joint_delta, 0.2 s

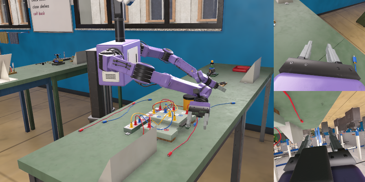R joints 86 37 70 76 -74 -143 9, 566 -405 111, -5 -87 -49, 100 -5 0, 64. L joints 68 55 87 87 -152 -67 -65, 675 398 59, 77 40 -50, 47 -88 0, 48. Torso joints 831. Base. Camera 655 -1512 605, -30 91 -29, 95 31 -3

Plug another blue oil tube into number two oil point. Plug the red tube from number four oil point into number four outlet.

R502504498507502499503500 L500498500499501498501500 B500500446
